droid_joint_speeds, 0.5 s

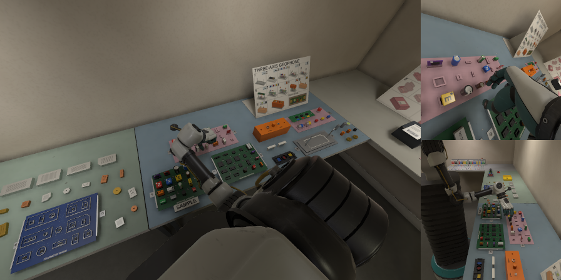R joints 10 4 91 -33 -89 67, 433 -356 79, -4 -3 -100, 33 -94 1, 35, tips 14 22 125, 24 71 125, 6 72 125, -10 40 66, -21 39 60. Torso joints 445. Base. Head -41 52. Camera 48 -53 737, 47 -41 -78, -66 -75 0

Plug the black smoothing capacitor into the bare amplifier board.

[0.58, -0.13, -0.96, -0.11, -0.40, 1.27, 0.64, 0.000, 0.000, 0.000, 0.000, 0.000, 0.000, 0.000, 0.000, 0.000, 0.000, 0.000, 0.000, 0.000, 0.000, 0.000, 0.000, 0.000, 0.000, 0.000, 0.00, 0.00]
